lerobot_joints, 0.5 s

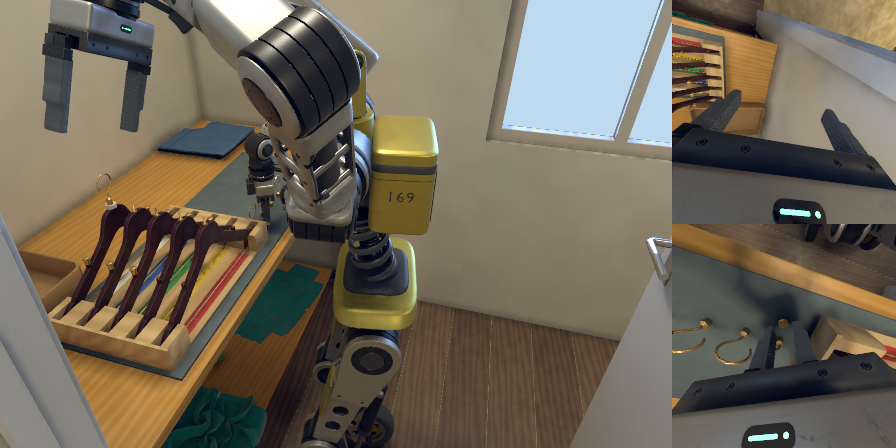R joints 55 79 -89 127 64 -68 33, 285 -311 436, 0 0 -100, -33 94 0, 24. L joints 4 142 39 100 129 -110 22, 301 305 957, 19 35 -92, 12 92 37, 110. Torso joints 468. Base. Camera -26 798 1166, 8 -83 -56, -99 -10 0
{"right_j1.pos": 54.8, "right_j2.pos": 79.4, "right_j3.pos": -88.5, "right_j4.pos": 127.0, "right_j5.pos": 63.8, "right_j6.pos": -68.2, "right_j7.pos": 33.5, "right_grip.pos": 22, "left_j1.pos": 4.4, "left_j2.pos": 142.4, "left_j3.pos": 38.9, "left_j4.pos": 99.9, "left_j5.pos": 129.1, "left_j6.pos": -110.1, "left_j7.pos": 21.5, "left_grip.pos": 100, "t1.pos": 468.1, "forward.pos": 0.0, "left.pos": 0.0, "turn_left.pos": 0.0}

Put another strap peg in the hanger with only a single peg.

{"right_j1.pos": 51.8, "right_j2.pos": 76.9, "right_j3.pos": -90.0, "right_j4.pos": 123.4, "right_j5.pos": 60.5, "right_j6.pos": -64.8, "right_j7.pos": 34.5, "right_grip.pos": 0, "left_j1.pos": 4.4, "left_j2.pos": 142.4, "left_j3.pos": 38.9, "left_j4.pos": 99.9, "left_j5.pos": 129.1, "left_j6.pos": -110.1, "left_j7.pos": 21.5, "left_grip.pos": 100, "t1.pos": 468.1, "forward.pos": -0.1, "left.pos": 0.1, "turn_left.pos": 0.0}
